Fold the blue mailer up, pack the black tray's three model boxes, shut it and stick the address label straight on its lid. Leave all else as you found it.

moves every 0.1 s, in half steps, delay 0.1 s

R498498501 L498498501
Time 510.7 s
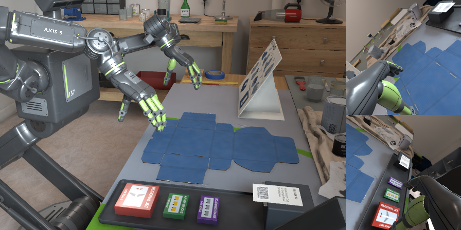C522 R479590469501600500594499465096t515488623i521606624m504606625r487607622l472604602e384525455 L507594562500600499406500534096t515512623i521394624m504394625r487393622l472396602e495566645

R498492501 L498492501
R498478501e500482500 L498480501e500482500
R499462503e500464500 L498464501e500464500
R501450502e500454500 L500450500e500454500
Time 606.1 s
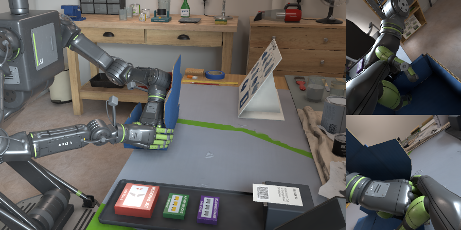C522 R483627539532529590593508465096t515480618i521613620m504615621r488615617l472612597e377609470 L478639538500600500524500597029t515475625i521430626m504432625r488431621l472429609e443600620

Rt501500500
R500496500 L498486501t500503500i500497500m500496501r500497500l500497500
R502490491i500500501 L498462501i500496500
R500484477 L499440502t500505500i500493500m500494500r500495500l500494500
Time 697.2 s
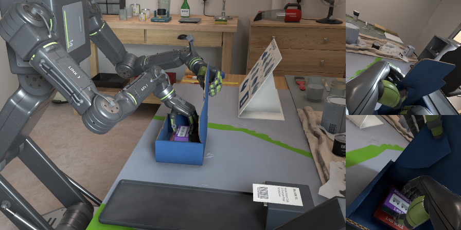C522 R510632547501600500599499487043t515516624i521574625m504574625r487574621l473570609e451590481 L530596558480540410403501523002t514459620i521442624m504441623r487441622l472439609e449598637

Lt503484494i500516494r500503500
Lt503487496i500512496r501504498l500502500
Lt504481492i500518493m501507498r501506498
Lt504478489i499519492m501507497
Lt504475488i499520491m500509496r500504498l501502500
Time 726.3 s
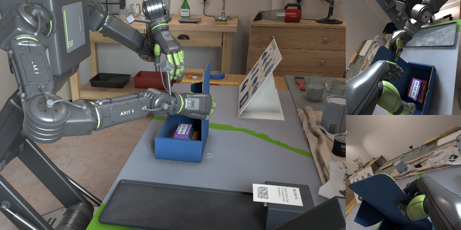C522 R522596523519537591598497481002t515541622i522558624m504559624r488559621l472559609e428575439 L493580553495600506438492578070t515495625i521411625m504411626r487410622l472409608e475578629

R459508510492500465500r500497499 L487444499505464505500e542434476
R459512510494500465500t502526487m500491496 L487446499507466504500e537432475
R461516509494500465500 L492464500505476503500e523452482
R461520509492500465500 L498486500e509480494
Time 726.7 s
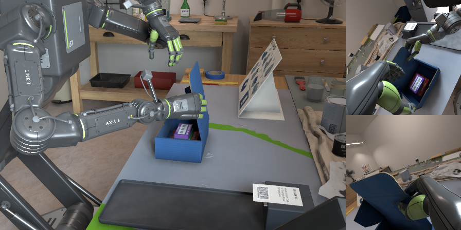C522 R515597524528536589594472482001t514542622i519559625m504559624r488559621l472559609e419584441 L490568552490599508421487560070t515495625i521411625m504411626r487410622l472409608e484563624

R463524509492500465500i501479491r500496499 L508514492504492509500e505488497
R465526508494500465500 L520534479509484520500e508478492
R467530508494500465500 L528546471510478526500e511468487
R469534507492502467500 L530548470510478526500e511470487
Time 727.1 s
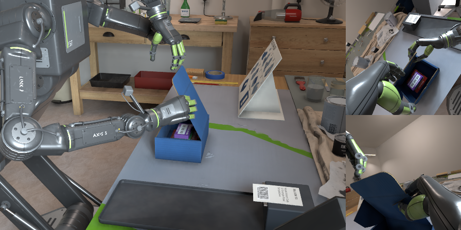C522 R507601526538530587581443484001t514542622i518559625m504559624r487558621l472558609e408593447 L493574548476596512417473549070t515495625i521411625m504411626r487410622l472409608e487557622

R471536507492502467500 L528548473510478524500e511470479
R473538506492500467500 L528546473510476524500e511470477
R482530504493500477500t501525487r501496499 L529548475510476526500e510470473
L531548474510478526500e509472467
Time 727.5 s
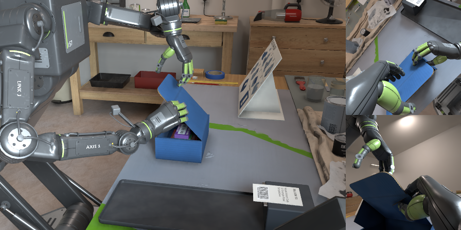C522 R502607527544525586566426487001t514542622i518558625m504559624r487558621l472558609e404596450 L498583543457589514417455533070t515495625i521411625m504411626r487410622l472409608e489552618

L528546473512478524500e506482455
R500506502 L527546473511478522500e504484450
L517530484506484515500e502492467
Le500498492
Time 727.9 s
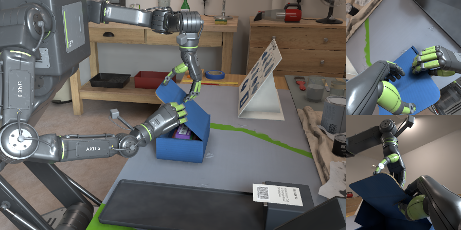C522 R502607527545525586565425488001t514542622i518558625m504559624r488559621l472558609e404597451 L503593537440579513423438516070t515495625i521411625m504411626r487410622l472409608e490547609

hold
Rt501525488m500490495r500495498l499500500
hold
L497508503500500500500
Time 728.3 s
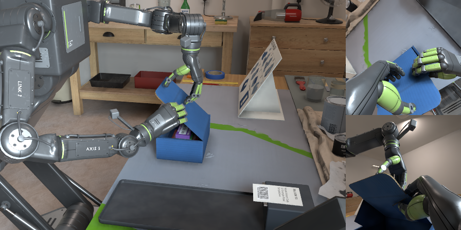C522 R501607527545525586565425488001t514542622i518558625m504558624r487558621l472559609e404597451 L503593537439578512423437515070t515495625i521411625m504411626r487410622l472409608e490547608

L493518504500502502500
L489524505499502496500
L484520504497500488500
L483514506497500478500
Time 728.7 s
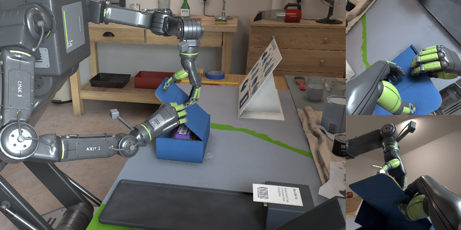C522 R501607527545525586565425488002t514541623i518558624m504558624r487558621l471559609e404597451 L502598537440579512422439516070t515495625i521411625m504411626r487410622l472409608e490549608

L483512506495500470500
L483510506492500467500
Rt502527486i502482492 L484510504492500465500
L488514503494500465500
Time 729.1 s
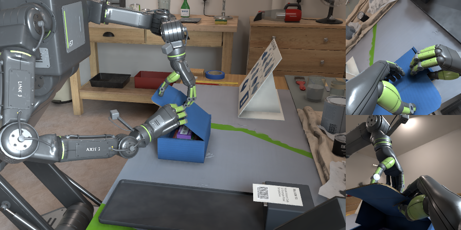C522 R501608527545526586566425488002t512539623i518556624m504557624r487558621l471559609e404597451 L500600538459591508411458518070t516496625i521411625m504411626r487410622l472409608e489550614

Rt502529486i501485493m501492496 L491518504492500465500
Rt503530485i498490495m501493496 L495520503492502467500t499497500
Rt505532484i498494497 L500524502495500468500e497508507
Ri498493497m500494497l501497500 L508526500496500474500t500495500
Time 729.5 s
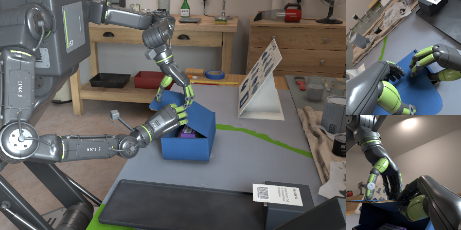C522 R502609527545526586565425488002t510537623i521552623m504556623r487559622l471561609e404597451 L500604537482598504404482520074t514500624i521411625m504411626r487410622l472409608e489552618

R498494500502500500500t507531484i499492496 L514524499495500481500t501493500
Rt507531485i499491496 L520524499t501491500
Ri500490495l501496499 L524522498t502490500
Rt508530485i500488495 L526520498501498504500t503490500
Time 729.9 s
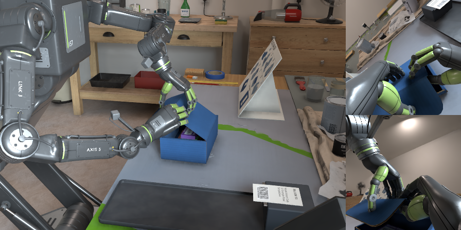C522 R502609527545525585565425488002t510539623i520555624m504557623r487558621l472559609e404597451 L503609537493600502402493520074t513500624i521411625m504410625r487410622l472409608e488554618

Rt508531484i499485494m501492496 L528520495502500510500
Rt507531485l499500500 L520514499502500510500t503490501
L509508502501498504500m500502500
Lt503489500
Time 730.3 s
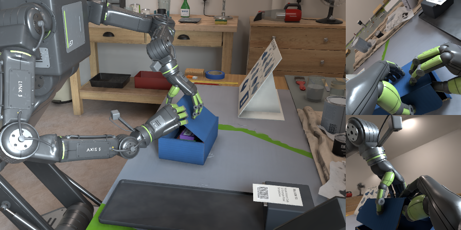C522 R502608526545525586565425487002t511539623i519555624m504556623r487557621l471558609e404597451 L507611536488599503403488520074t514499624i521411625m504409625r487410622l472409608e488554617

Rt508531485i500484493l500499500 Lt503488501m500502501
Rl502498500 Lt503488501m500503501
Lt503487501
Rt509532484i502483493l501498500 Lt502492501i500501501m500501501r500506500l500505501
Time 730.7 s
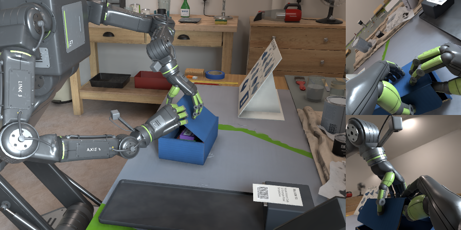C522 R502608527545525586565425487002t510539623i518555624m504556623r487557621l472557609e404597451 L507611536489599503403488520073t514498624i521411625m504410625r487410622l472409608e488554617

L505506503t501489500i500505500m500503500
Rt509532484i500485493m500492497l499498500 L507506503t501490500m500502500
Ri495489495 L506504501i500503500r500501500
L506504501t502488501i500501500
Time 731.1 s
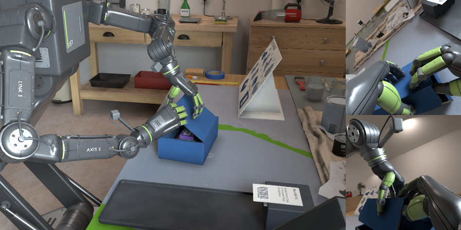C522 R502608527545525586565425487001t512539623i525555625m504556623r487557621l472556609e404597451 L508611536488599503403488520072t514500624i521414625m504411625r487416621l473414609e488555617

Rt510532484i497487494m501493497l499499500 L506504501
Ri498485494 L509504502
hold
Li500499500r500501500
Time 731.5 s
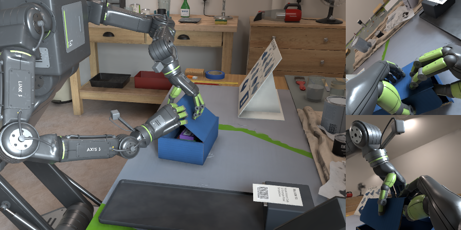C522 R502608527545525586565425488002t511539623i521555625m504556623r487557621l471556610e404597451 L509612536488599503403487520073t514501624i521415625m504411625r487416621l473414609e488555616

Rt511532484i499484493l499499500
hold
hold
Rt512532483i500484492l499500500
Lt503487501
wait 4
Lt504486501
Rt513532484i502483493r500498499l499499499 Lm499500500
hold
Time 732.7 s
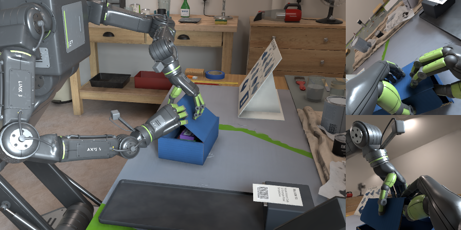C522 R502608527545525586565425488002t511539623i519555624m504556623r487557621l470556610e404597451 L509612536488599503403487520073t514501624i521414625m504411625r487416621l473414609e488555616

hold
Rt512532483i498486494l499499500 L502502501i500501500
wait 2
Ri500484493l500499500 L502504501500498498500t504487501
L504506501499498494500m501501500r500499500
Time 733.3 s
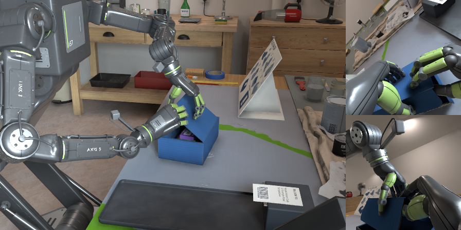C522 R502608527545525586565425488002t512539623i520556625m504556623r487557621l469556610e404597451 L509612536488599503403487520073t514501624i521415625m503411625r487416621l473414609e488555616

L506508501496500493500t501487501r500501500
Ri497486494l501499500 L506508501497500495500
L504508501499498494500
L504508501498498492500i500501500
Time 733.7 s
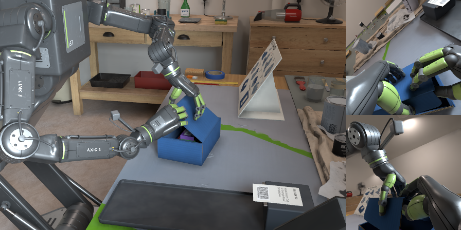C522 R502608527545525586565425488002t513539623i521555625m504556623r487557620l470556610e404597451 L510612535491600501403491521072t512501624i521415625m504412625r487416621l473414609e488555617

Ri499485493r501499500
Lt504487501
hold
hold
R493500506499500496500 L501512504498498492500
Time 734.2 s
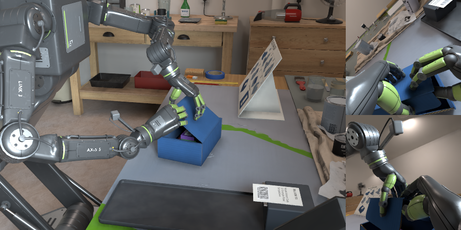C522 R502609527545525586565425488002t512539623i519555624m504556623r488557621l470556610e404597451 L510613535494600501402494521072t512501624i521416625m504412625r487416621l473414609e488556617

R489506507496500491500 L497516505495498487500
R485510508495500487500 L495518505492498485500t504488501
R485510508495500487500 L495520505492498485500e496512509
R487512507495500487500 L495520505494498485500
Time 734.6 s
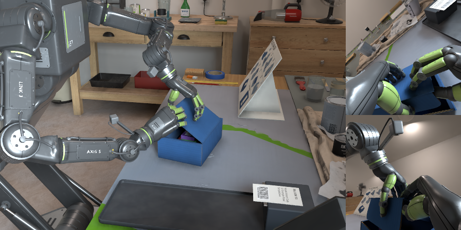C522 R501610527547524585560420490002t512539623i519555624m504556623r488557621l470556610e404598453 L509614535501600498402501521071t511500624i521416625m504412625r487416621l473414609e487558618

R487512507495500487500 L495520505494498485500
R487512507495500487500 L497520505492498485500
R487512507495500489500t513532483i501484493m500494498l501499499 L497518505493498487500
R489510507496500491500 L499516504495498489500
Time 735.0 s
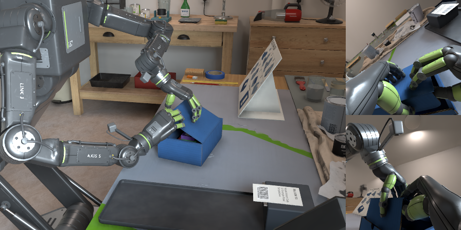C522 R499614528550523584550414494002t512539623i519555624m504556623r488557621l470556610e404600455 L508617536513599493403514520071t511500624i521416625m504412625r487415621l473414609e485561620

R491506506499500494500 L501514504496498493500r500501500
R493502506499500496500i499486494l500498499
R493498506 L502506501500498498500
hold
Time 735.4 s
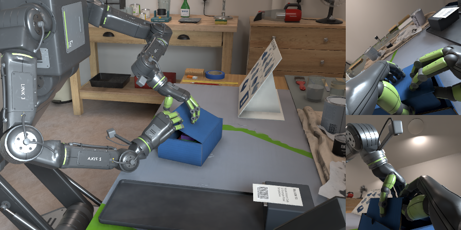C522 R499616528551522583546411495002t514539624i522555625m504556623r488557621l471555609e404601456 L508619536517598491404518520071t511500624i521416625m504412625r487415621l473414609e485563621

hold
Ri497487495 L499504504500502500500
L496502507500506502500
L494500508502508501500
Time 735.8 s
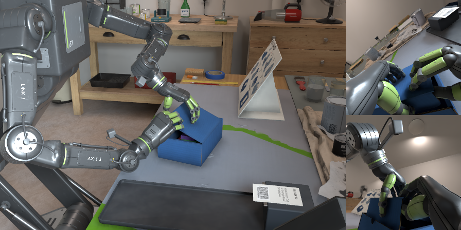C522 R499616528551522583546411496002t514539624i523555625m504556623r488557621l471555609e404601456 L507619536517598491404519521071t512499624i521416625m504411625r487415621l473414609e485563621

Rt511533482i498486493 L494498508502508501500t502493500
L492498508502506501500t499499500m500501500r500501500
L492498508504506501500t498503500i500499500m500499500r500499500l500499500
L492498508504508501500t498505500i500498500m500498500r500497500l500498500
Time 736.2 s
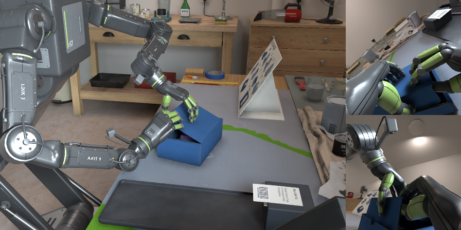C522 R499615528551522583545411495002t515539623i522556625m503556624r488557621l471555609e404601456 L506618537516598492405517527070t514497624i521414625m504410625r487414621l473414609e485561623

Rt508525489i499488495m501495498 L489496507504508501500t499502500i500501500m500499500r500499500l500499500
R498500500502504500500t503509497i500496498m500498499r500499500l500499500 L489494507503508503500t500502500i500499500m500498500r500498500l500499500
R498498500503512495500t500499500i500501500m500501500r500501500l500501500 L489494507503508503500t500505500i500492500m500495500r500491500l500492497
R498496500503514495500t500498500i500502500m500502500r500502500l500502500 L489494507502508501500t502503500i500491500l500491497
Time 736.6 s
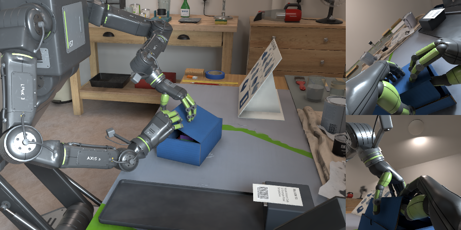C522 R498615528552521583545411494003t515539624i522557625m504557624r488557621l471555609e403601456 L504617538514599494407515533076t512501624i521411625m504408625r487412621l473412609e485560625

R498496500505514495500i500501500m500501500 L491494506502508501500t502501500i500492500
R498496500504516493500t500498500i500502500m500502500r500503500l500503500 L495496503t502499500i500498500r500498500
R498496499504514493500t500494500i500506500m500506500r500506500l499508500 L497498503502502500500i500501500
R498496499503512495500t500492500i499507500m500506501l500508500 Lt501499500i500502500
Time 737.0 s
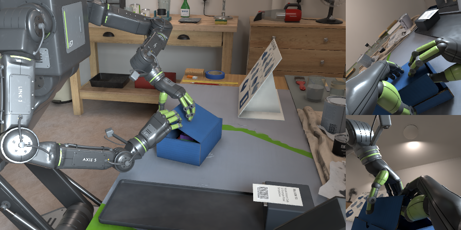C522 R499615528562516577540409487009t515535624i522559625m504559624r488560621l471557609e399604462 L502617540513599495409514538086t514504624i521401625m504403625r487403621l473403606e485558627

R499498496501510496500t500492500m500505501r500505501l500509500 L498498500i500502500m500501501
R497500495501506498500t500493500i499503501m500503501r500504501l501507500
R496502493t500492499i500504500m500505500r500505500l501507500
R496504491500502500500m500504500r500504500 Lm499502500
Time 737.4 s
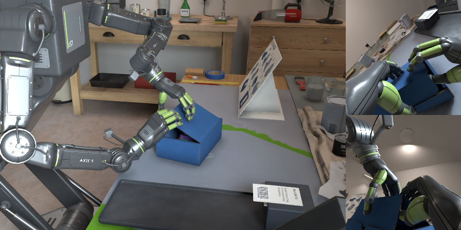C522 R498615526568513573536408483028t515524624i521567626m504566625r488567622l471569609e396606465 L502617540513599495409514538084t515502624i521403625m504403625r487403621l472403606e485558627

R495504489t500494500i500505500m500505501r500505500l501505500
R491504481t500497500m500503500 Li499502500
R488504474t500500501i499500500m501500500r500498500l500497500
R483500461t500507500i500497500r500499500l500499500 L495508503501500506500e501496498
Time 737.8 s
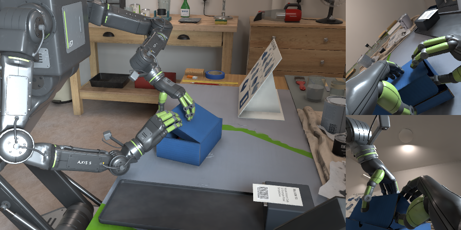C522 R498616524568513572536408483039t515517624i521572625m504571625r488572622l473575609e395605464 L502617540513599495409514538084t515502624i521404625m504403625r487403621l472403606e485558627

R479492447t501512499i500495499m500497499 L491518504504500509500i500501501e501498498
R474484434t500503500i500501500m500501500r500502500 L493524504505500511500e499504496
R473480428498500500500 L497524503504500509500m501502501e499506496
R484480440486508503500 L499524502504500507500e499506496
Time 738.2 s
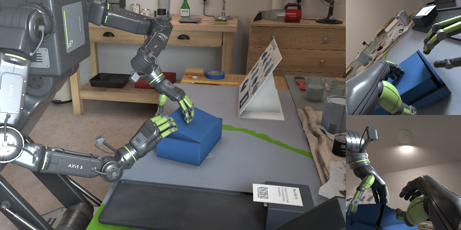C522 R493615512568513572536408483028t516526624i521568625m504570625r488571622l473573609e391601456 L501620540508600497408509539083t515502624i520404626m503403625r487403621l472403606e485558626

R499482451475516508500 L499520502502500508500i500499499
R506484457472518511500 L500512502
R507484459470518511500
R507484459469518509500
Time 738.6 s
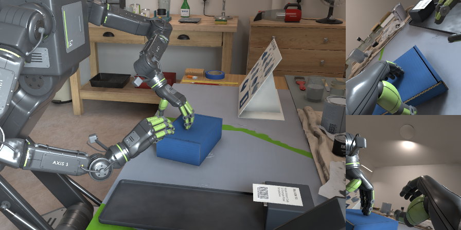C522 R492612500573527563540409493033t515523624i521571625m504571625r488572622l473573609e384593448 L501624540503600499408504539083t515502624i521404625m504405626r487403621l472403606e485559625

R507486459469518509500 Lm500499499
R509486459470518511500
R509486459470520511500
R507486461471520509500
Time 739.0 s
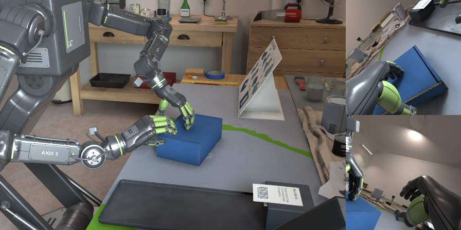C522 R495610490577546544548412508034t515522624i521571625m504571625r488572622l473573609e378588445 L501624540503600499408504539083t515502624i521404625m504404625r487403621l472403606e485559625

R508486463471518509500
R505490478483510506500
R501494494494504501500
hold
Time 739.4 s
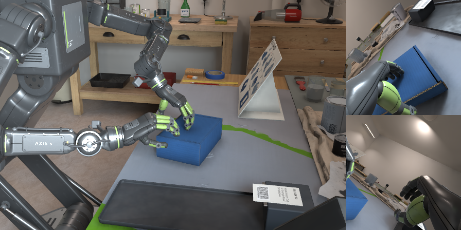C522 R496608481578557525555418517034t515522624i521571625m504571625r488572622l473573609e375588446 L501624540503600499408503539083t515502624i521404625m504404625r487403621l472403606e485559625

hold
hold
Rt500496501i501505501m500502501r500499500
Rt500486502i501517502m500511502r500487493l501494499
Rt500475501i502524501m501523502r501471475l504478490
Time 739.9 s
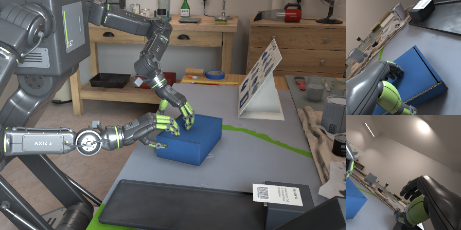C522 R496608481578557525555418517038t515520625i521575626m504573626r488571621l473573609e374588446 L501624540503600499408503539083t515502624i521404625m504404625r487403621l472403606e485559625

Rt500472498i502527498m502529500r502470455l506468472
Rt500479497m502523498r501485459l505474459
Ri501509498r501497476l501490466
Rl500498483
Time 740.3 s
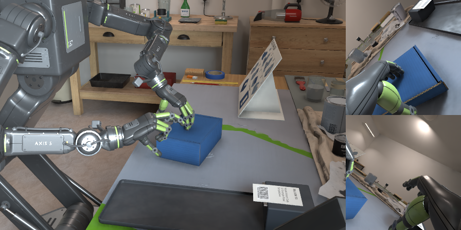C522 R496608481578557525555418517096t515490624i523604625m506604626r490540574l479538572e374588446 L501624540503600499408503539083t515502624i521404625m504404625r487403621l472403606e485559625

Rr500500498l501500496
R503500497500502500500t500501500r500501496l501500496 L499494502
R527508475500512498500t500501500l500501497 L499476502
R553516448499522496500i500499500m500499500r500500498l500501497 L501458504500504500500t500497500i500502500m500501500r500503500l500502501
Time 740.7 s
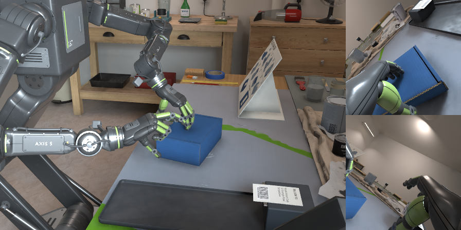C522 R497608480579557523555418516096t515488623i524606624m506606625r490540568l479539561e374588446 L501623540503600499408503539083t515502624i521404625m504404625r487403621l472403606e485559625

R567520437499528494500r500500499l500500499 L510462508500516500500t500498500m500502500
R569522436501530494500 L522476513500526500500t500496500i500504500m500504500r500504500l500502501
R569522436501530496500 L529486518500532500500t500493501i500505501r500503500l500502501
R569522434499530496500 L530490522498538499500t500495500i500505500m500505500r500505500l500504502e495464540
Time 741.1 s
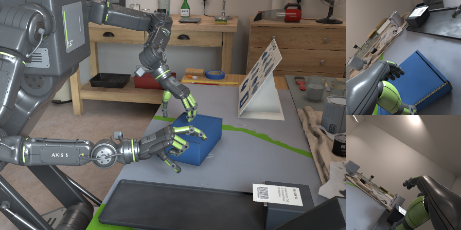C522 R512613466584554507554416504096t515489623i524605624m506605625r490540566l479539560e383598455 L504617542503600498414503551077t515499624i521407625m504407625r487407621l473405607e486554630

R568520432499530494500 L530492522498540499500t500493500i500505500m500502500
R565520437499530494500t500501501i500499501m500498500 L529490520498538500500t501485499i500509500m500504500r500505500l500505501
R555516448499524496500 L531490519498538500500t500496500i500503500m500502500l500503501
R543514463500518498500t500505501i500495501m500495500 L531492519498538500500t500488499i500508500m500507500r500505500l500504500
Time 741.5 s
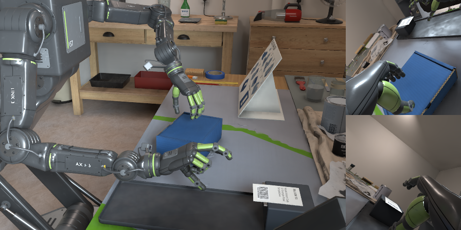C522 R527618451585551489550414493096t515489623i524605625m506604625r490540566l479539560e398607466 L511615546503600497432504573058t515486624i521416625m504411625r487412621l473411609e484546638

R528508479500510498500t500509502i500495501m500499500r500500499 L529492520498538500500t500502500i500501500m500501500l500503500
R517504492t500507501i500496500m500496500r500500499 L529490520498538500500t500502500i500502500m500505500r500505500l500505500
R509502496i500496500m500495500r501500500 L529490520498536499500m500504500
R508502498500502500500t500503500i500496500r500500501 L528490516498534499500t500499500i500502500m500502500
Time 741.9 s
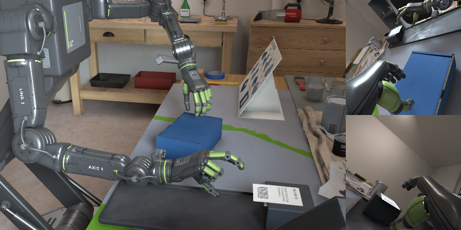C522 R533621446585550484549413491086t515498625i523598626m506599625r490540566l479539559e407607469 L519613550502600494458506591053t515487624i521419625m504417625r487418621l473416609e485536640

R510502500i500496500m500495500 L530492515500534500500i500503500m500505500r500503500l500503500
R512502499t500503500i500496500m500495500 L529492518500536500500t500494500m500501500r500505500l500505500
R512504497i500496500m500495500 L529492518498540499500t499500500r500501500l500501500
R512502497t500505500i500496500m500495500 L529490518498540499500t500497500i500503500m500501500r500505500l500505500
